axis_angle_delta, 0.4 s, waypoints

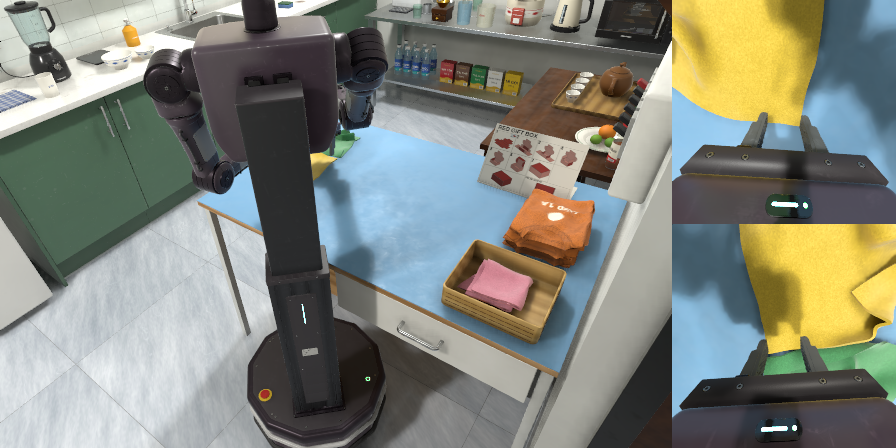R 575 -154 845, -8 7 -99, 68 74 0, 46. L 404 -16 846, 0 0 -100, -62 -78 0, 46. Base. Camera -975 -39 1739, 77 -7 -63, -13 -99 -6

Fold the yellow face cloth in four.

right position: 0.0 0.0 -2.7; rotation: 0.03 -0.18 0.98 0.5
left position: 0.1 0.0 -2.7; rotation: -0.53 -0.81 -0.26 0.2; gripper: 4.7
base: 0.0 0.0 0.0
